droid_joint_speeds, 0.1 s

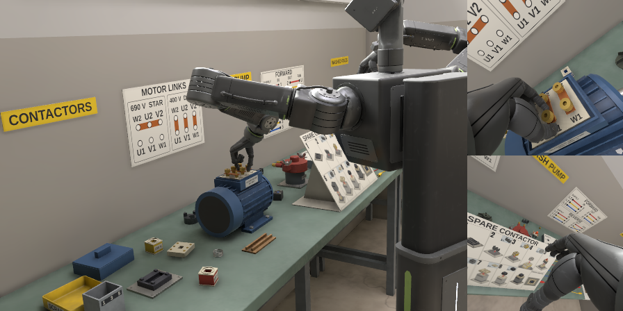R joints 170 73 -133 133 -82 81 -125, 384 -264 432, 0 0 -100, 100 0 0, 81, tips 13 -10 103, 18 89 104, 3 90 105, -11 90 102, -24 88 86. L joints 112 49 -126 127 55 -79 117, 476 215 197, 0 -3 -100, -84 -54 2, 12, tips 12 -22 104, 13 -57 105, 5 -36 62, -8 -33 54, -18 -33 50. Torso joints 763. Base. Camera -810 971 599, 85 -48 -23, -50 -86 -7

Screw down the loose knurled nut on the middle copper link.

[0.01, -0.01, 0.01, 0.01, 0.01, 0.00, 0.02, 0.00, 0.000, 0.000, 0.000, 0.000, 0.000, 0.000, 0.000, 0.000, 0.000, 0.000, 0.000, 0.000, 0.000, 0.000, 0.000, 0.29, -0.15, -0.32, 0.02, 0.16, 0.22, 0.21, 0.85, 0.000, 0.000, 0.000, 0.000, 0.000, 0.000, 0.000, 0.000, 0.000, 0.000, 0.000, 0.000, 0.000, 0.000, 0.000, 0.000, 0.000, 0.000, 0.00]
